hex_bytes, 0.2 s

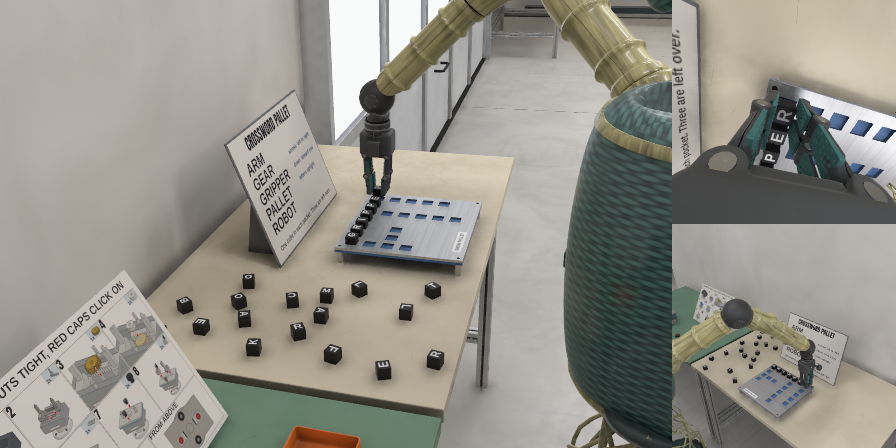R 76 754 1780, -1 100 -1, 95 0 -30, 24. Base. Camera 833, -2 43 90, 100 4 0

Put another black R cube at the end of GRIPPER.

7FB80A831800800800FFF800800800
